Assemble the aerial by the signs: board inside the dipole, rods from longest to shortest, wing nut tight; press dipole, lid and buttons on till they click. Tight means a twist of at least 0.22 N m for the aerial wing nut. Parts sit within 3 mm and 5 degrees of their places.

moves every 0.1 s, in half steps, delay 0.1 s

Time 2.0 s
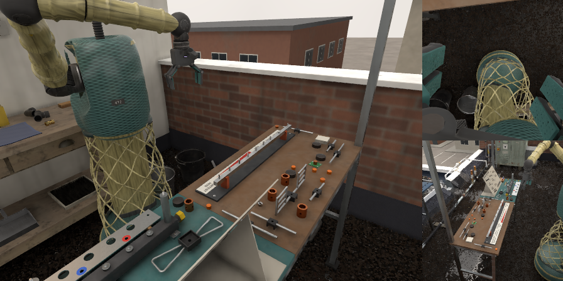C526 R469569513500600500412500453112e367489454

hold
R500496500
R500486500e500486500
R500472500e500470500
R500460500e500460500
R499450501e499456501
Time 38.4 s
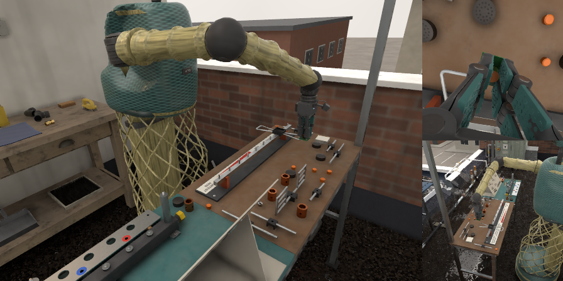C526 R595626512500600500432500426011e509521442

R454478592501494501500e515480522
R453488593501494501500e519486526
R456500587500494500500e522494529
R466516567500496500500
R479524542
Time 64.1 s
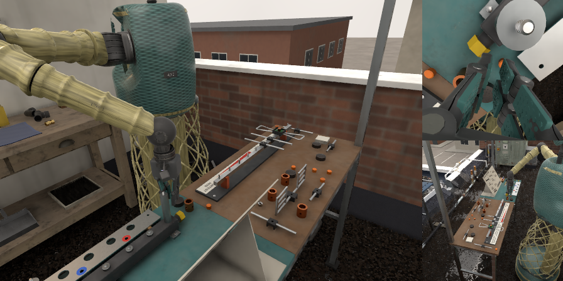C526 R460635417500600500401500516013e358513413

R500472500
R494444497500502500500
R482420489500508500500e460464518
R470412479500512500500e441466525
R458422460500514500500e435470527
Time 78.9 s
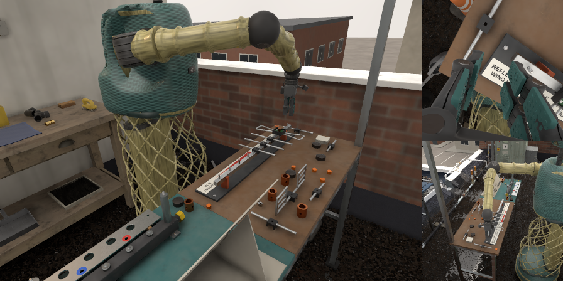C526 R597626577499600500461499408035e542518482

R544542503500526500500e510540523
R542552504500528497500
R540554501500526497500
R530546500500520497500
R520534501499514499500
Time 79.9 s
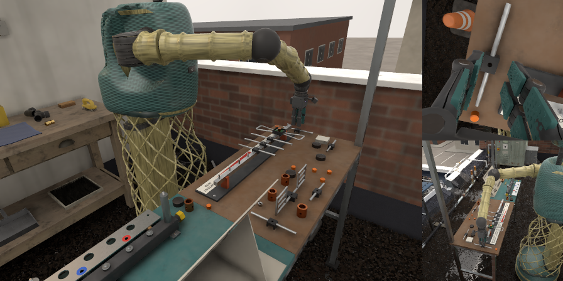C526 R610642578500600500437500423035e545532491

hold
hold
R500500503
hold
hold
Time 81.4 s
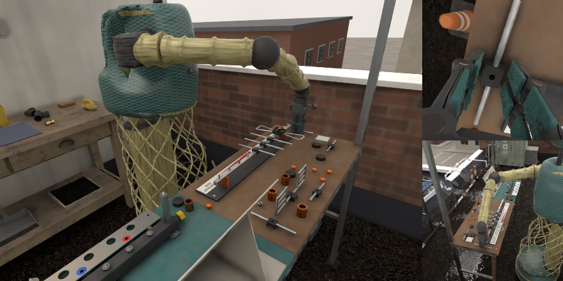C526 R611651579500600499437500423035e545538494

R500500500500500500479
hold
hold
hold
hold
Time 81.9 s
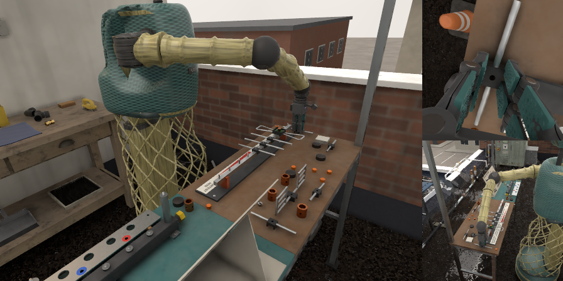C526 R611651579500600500437500423023e545538494

hold
R497484500
R497458500
R489434488
R474420472e488440454
R461420452e476440427
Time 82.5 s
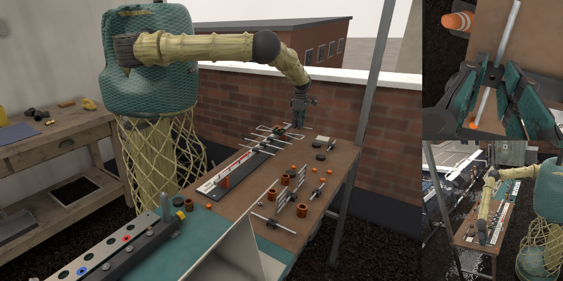C526 R610643578501600499437500423023e545531492

R446432436e469440417
R438450427e462444412
R432464421e458450414
R432474418e455460416
R432480415e451468415
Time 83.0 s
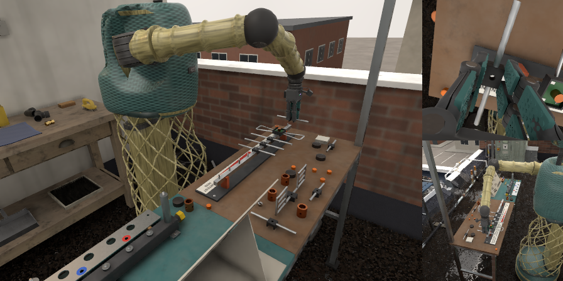C526 R595627560501600500437500423023e536515470

R431488414e447472416
R428492414e444474419
R428494417e441478421
R430496415e436480423
R430502415e435484427
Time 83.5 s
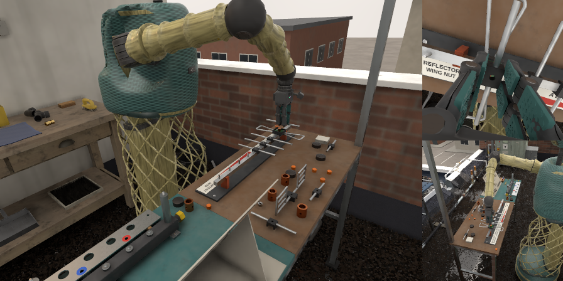C526 R577623537501600500437500423023e521507446

R428502414e431484428
R427504415e428486431
R430504415e423492432
R431506417e420494435
R431510417e419498439
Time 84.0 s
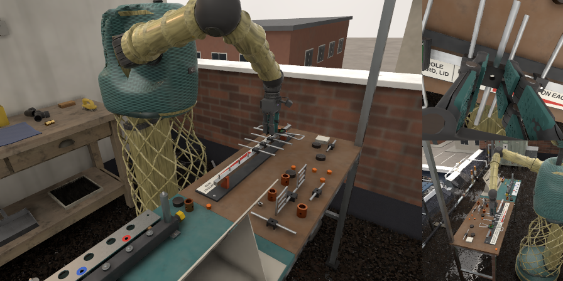C526 R558623513501600500437500422023e502503426

R432512418e415500440
R431514417e412502443
R438514427e421502453
R454514444e439504467
R472512466e463506480
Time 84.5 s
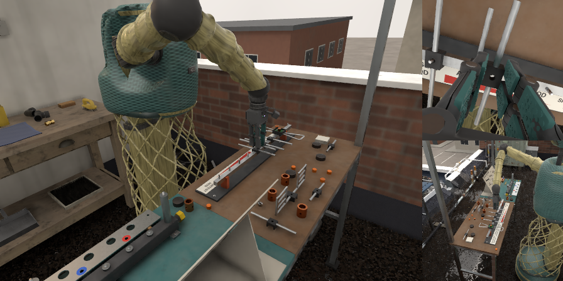C526 R539627490501600500437500423023e478503410

R489506488
R499500499
hold
hold
R483506505501500501500
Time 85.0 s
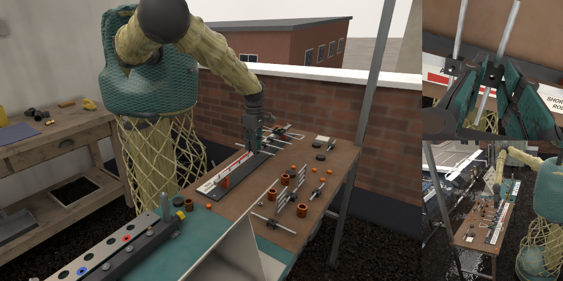C526 R536628486500600499437500423023e473504407

R467512509
R476512506
R493510504500498500500
R500512503
R501512501
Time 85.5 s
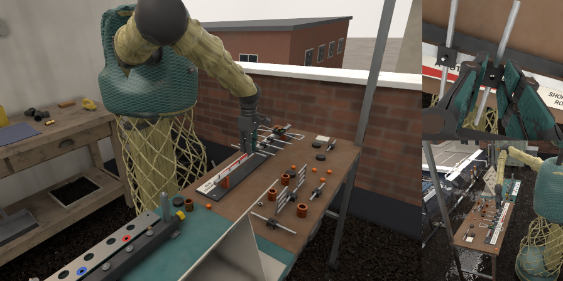C526 R531631487500600500437500422023e473505406

R500514500
R497518500
R500520500e503520497
R501518501
R499514501
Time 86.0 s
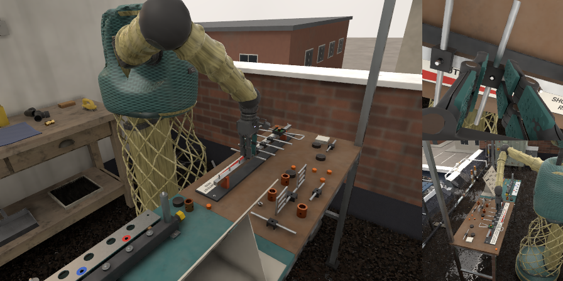C526 R531635487500600500437500422023e474508407

R500504500
hold
hold
R500502500500500500510
R500502500500500500508
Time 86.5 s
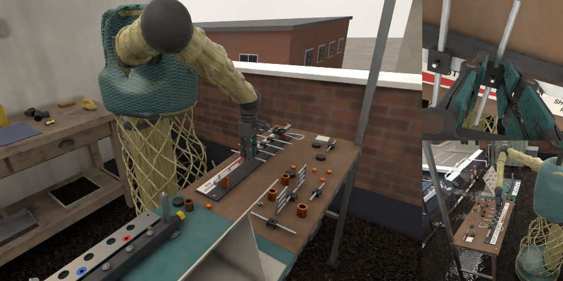C526 R531637487500600500437500422023e475509407

hold
hold
R501482501
R501456501
R497430497e468458495
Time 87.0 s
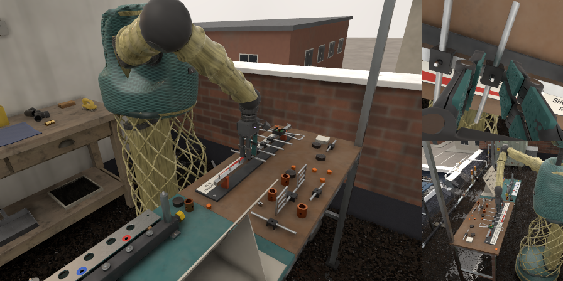C526 R531634487500600500437500422031e474508407

R493410490e449448490
R486408470e428448485
R479420445e405458477
R476440421e393478473
R480462404e393496473
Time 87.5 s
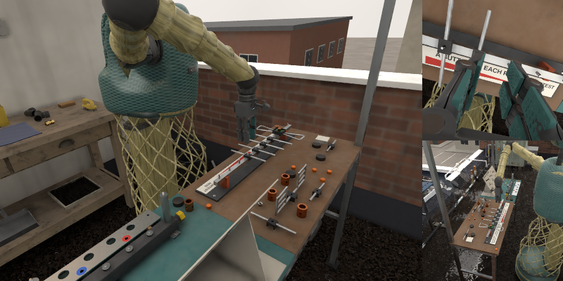C526 R528612478500600500437500422031e458496403

R487480395e402506477
R494492391e414514481
R503500391e433516486
R510510393e452520490
R517518394
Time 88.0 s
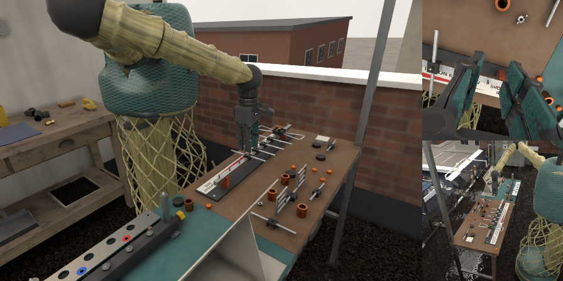C526 R526609449500600501437500422031e432498397

R521524396
R525530400
R528538403e506526495
R532548408
R533560415499502499500
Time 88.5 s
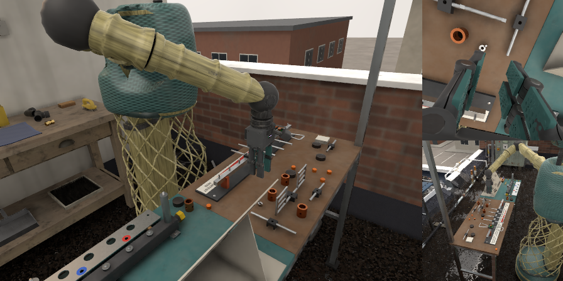C526 R533617421499600501437500422031e429503395

R530570426
R525582441e541540497
R518582461e535542497
R511572479e533534500
R506550495e523522501
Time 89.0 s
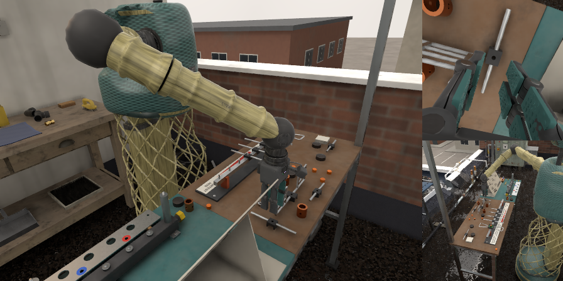C526 R540637404499600501437500423031e439513394

R504520502
R501502504
hold
hold
R500526500
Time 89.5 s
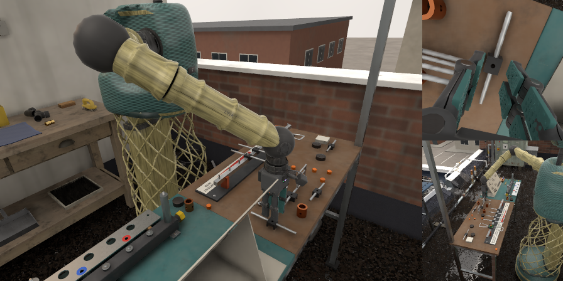C526 R541642404500600500437500422031e442516395

R497548500
R497546500
R499530501e504518499
R499514501
R499504501
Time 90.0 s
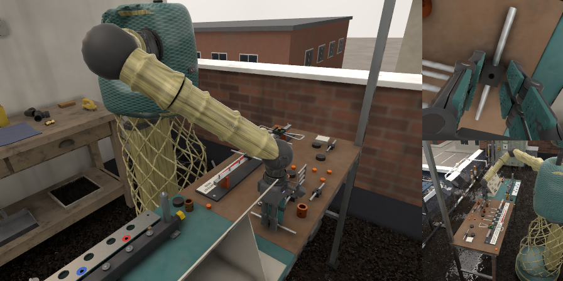C526 R540651404500600500437500422031e445520395

hold
R501500501500500500482
hold
hold
hold
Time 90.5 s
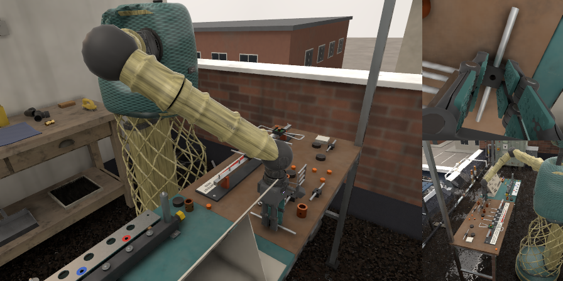C526 R540652404500600500437500423023e445520395

R499494501
R500474503
R501448501
R500422503e472468499
R498410510e463466499
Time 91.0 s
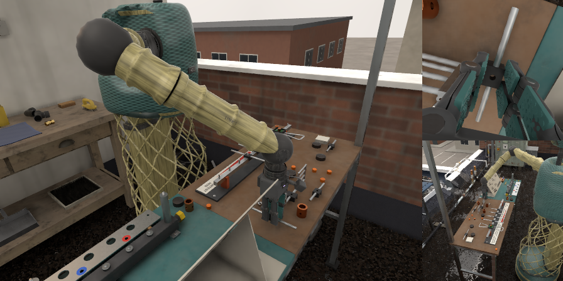C526 R540644404500600500437500423023e443517395

R493422537
R488446569
R482466590
R482480598e500484503
R481488600e508492503
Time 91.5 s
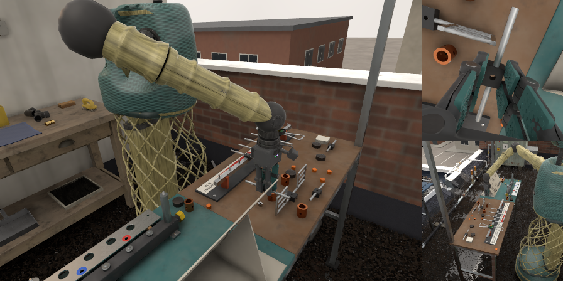C526 R537628419500600500437500423023e436508395

R479492598e511492503
R481496600e517492503
R482498601
R481500600
R479502601e542494510
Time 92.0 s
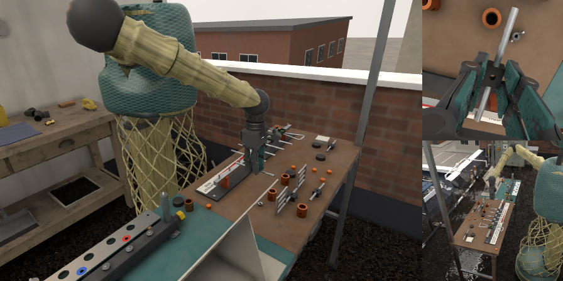C526 R531626447500600500437500423023e440505396

R481504597e545500510
R482508593e548502510
R486510576e541504509
R490510553e532506508
R495506527e517504503
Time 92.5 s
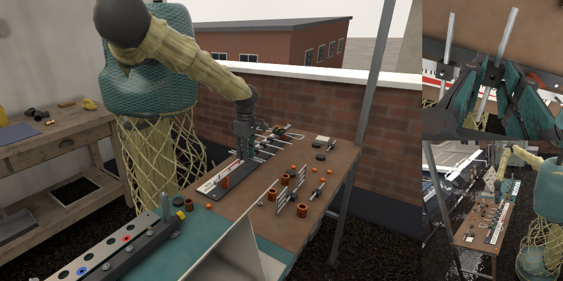C526 R525628470500600500437500423023e453504399

R500500508e508502503
R501498501
hold
hold
hold
R499500499
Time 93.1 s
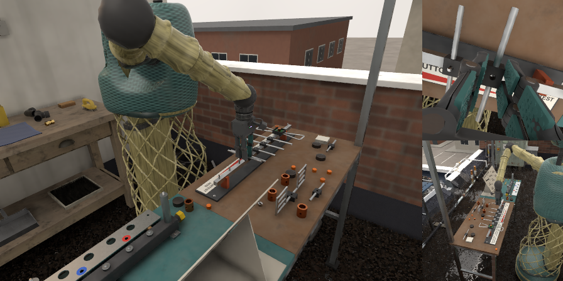C526 R525629472500600500437500423023e455505400

hold
hold
hold
R484504509
R468510516
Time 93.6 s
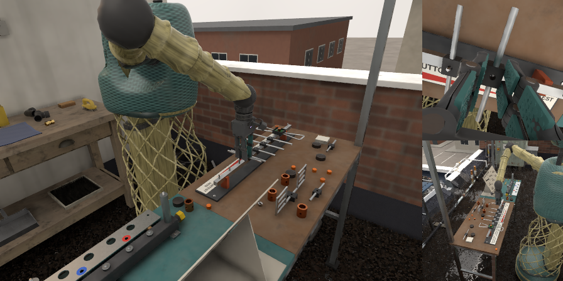C526 R525629472500600500437500423023e455505400

R473512512
R490512504
R501512501
R501512501
R500514500e500514497
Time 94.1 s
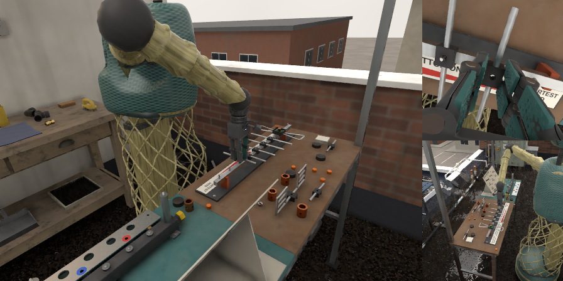C526 R520632474500600500437500422023e455506399

R500516500
R500518500
R501520501
R500514503
hold
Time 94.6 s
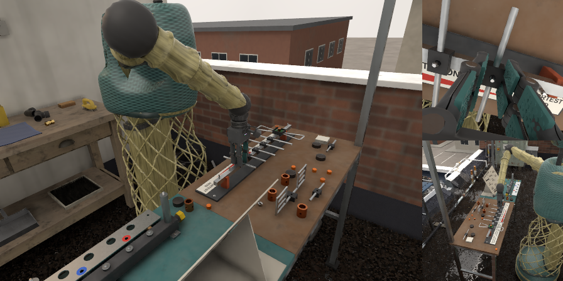C526 R520637474500600500437500423023e456509399

hold
R500500500
R500500500500500500510
R500500500500500500508
hold
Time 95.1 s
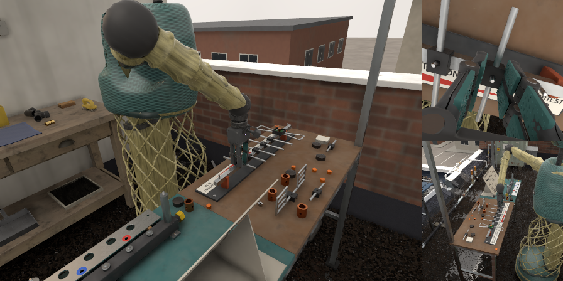C526 R520637474500600500437500423032e456510399

hold
R501496501
R501474501
R510452505500498500504
R540454520500492500500e531474515
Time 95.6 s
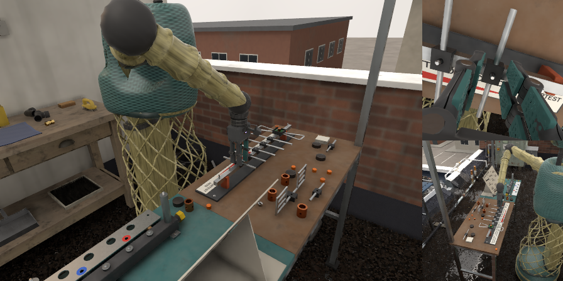C526 R521633474500600500437500422031e456508399

R574470535499484501500e570482525
R590486542499474501500e591488536
R592496540500468500500e591494539
R586500537501464499500e581500537
R581502537500464497500e576504538
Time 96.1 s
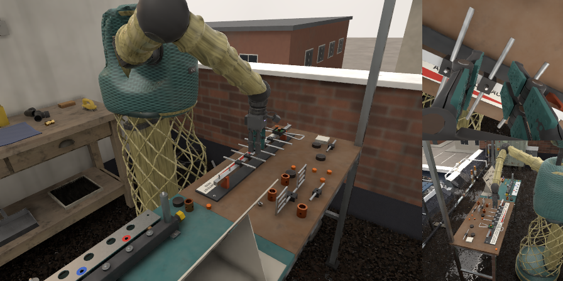C526 R541628484499600500455500411035e473503407

R581504537499464499500e575508540
R585504539500464500500e571508541
R585508539500464500500e569516542
R582508538500464497500e565520541
R581508537500464497500e561516542
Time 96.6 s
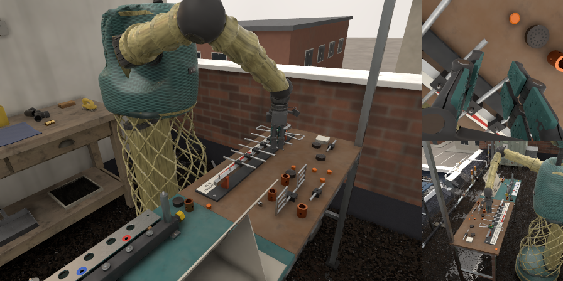C526 R564629494499600500489500401035e494506419

R581510534501464499500e559524543
R582510536500464500500e556528543
R584508537499466499500e556528546
R581512537499464499500
R582512536500464497500
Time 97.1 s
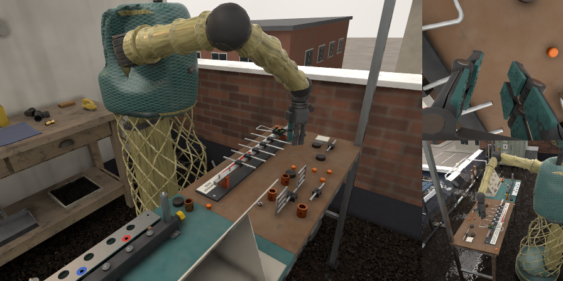C526 R587632505499600500523500403035e510513432

R582512536500464497500e549534550
R582512536501464499500e546538550
R579514536500466500500e545534554
R581514537499466499500e544534560
R582514538500464497500e542538560
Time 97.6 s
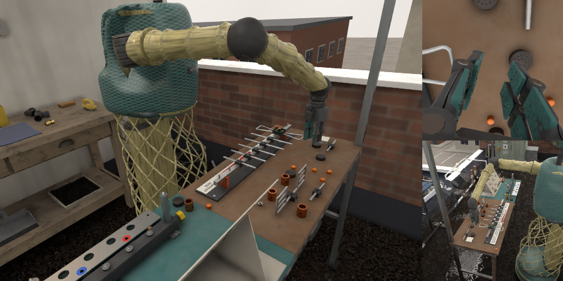C526 R609636515499600500555501416035e524522447

R584514537500464497500e543544564
R584516534499468499500e543544570
R584518537499472499500
R572518531500482497500
R551516523499492496500
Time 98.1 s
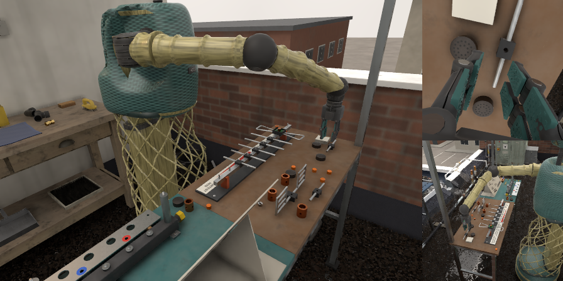C526 R632640526499600500577501436035e536534467

R525508509
R507500502499500499500
hold
hold
R501500499
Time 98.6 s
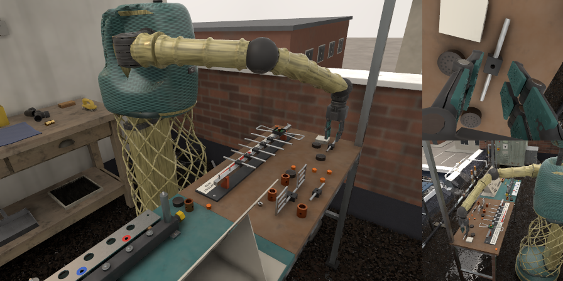C526 R637641529500600500579500438035e539538475

hold
R499514496e496514496
R499538496e500532503
R500548497
R500542500
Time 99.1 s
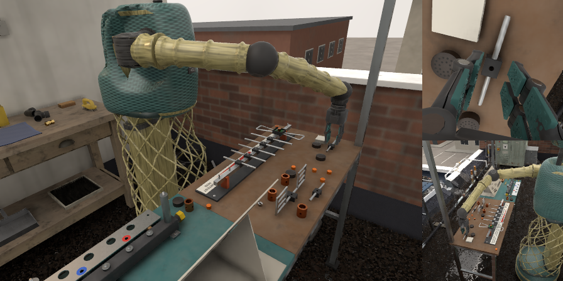C526 R637647528500600500578500438035e539541475

R500524500
hold
hold
R500500500500500500479
hold
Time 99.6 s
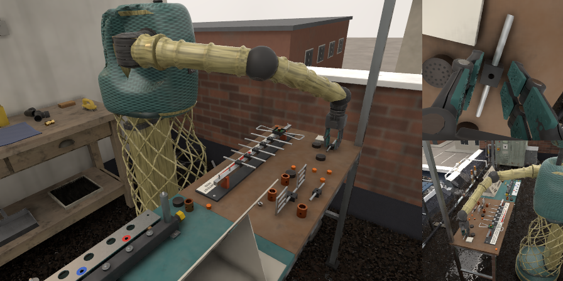C526 R637651528500600500578500438035e540544476

hold
hold
R499494501
R499472501
R496446498500502500500e494462481
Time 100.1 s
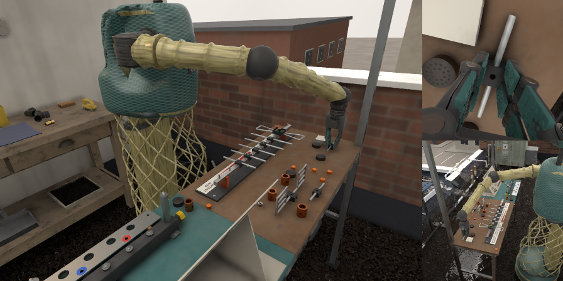C526 R637650528500600500578500438023e540544476

R478426488500506500500e486446458
R454422474500510500500e474436434
R432438462501520501500e462436421
R417456454501528501500e455440416
R407472453501534501500e449450416
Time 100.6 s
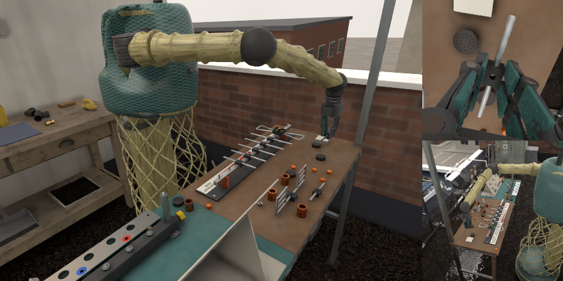C526 R626633521501600500571499429023e534529463

R407478453501538501500e448454423
R406484451500538503500e443458427
R407484447500538503500e440458430
R404490447500538503500e437462433
R406492448501538501500e434464435
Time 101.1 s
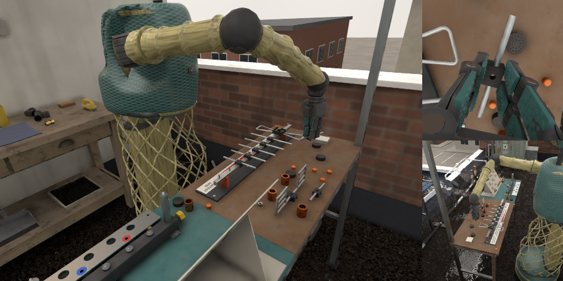C526 R601628507501600499542499409023e519516441

R407494450501538501500e437472441
R407494450500538503500e431472441
R404496450500538503500e429472444
R406498451501538501500e430482448
R407498450501538501500e425482449
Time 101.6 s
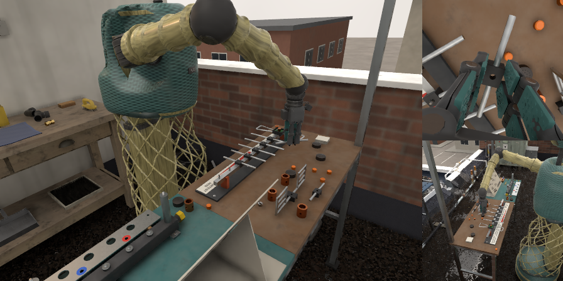C526 R575626493501600500508500400023e501507424

R407500450500538503500e424486450
R407500450500538503500e420488452
R406502448499538501500e417490454
R406502451500538500500e411494457
R406502451501538501500e408498460
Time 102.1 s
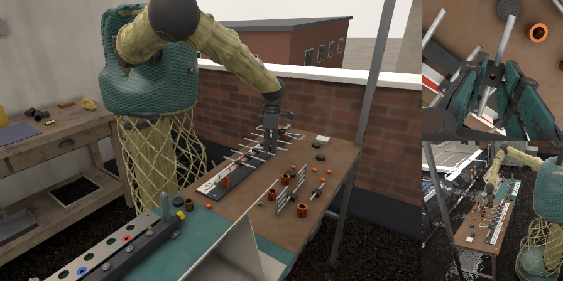C526 R550626479501600500472500404023e479503410

R407502450500538503500e402502460
R410504450499536501500e401506464
R407506450499532501500e396510468
R408506451499528501500e391512470
R425508460501518501500
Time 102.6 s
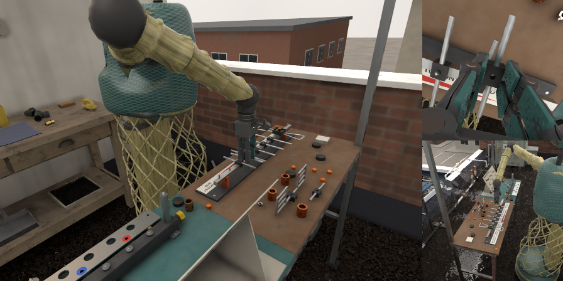C526 R524627464501600500442500419023e451504399

R447510473501508501500
R474506486
hold
hold
hold
